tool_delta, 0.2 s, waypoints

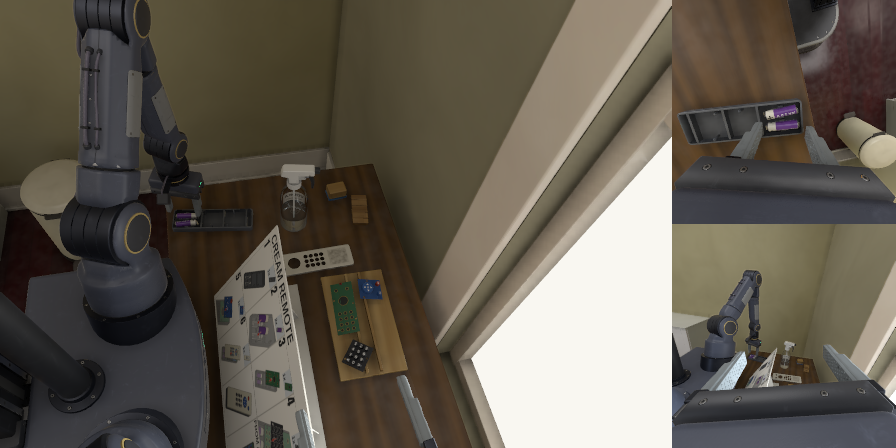R 64 582 144, -26 10 96, 93 -22 28, 110. L -298 1022 712, 0 100 -4, -99 0 13, 61. Base. Camera 1069, 6 83 56, 100 -7 0

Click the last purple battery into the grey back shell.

R500500500 L498498508500497484500 B500500500
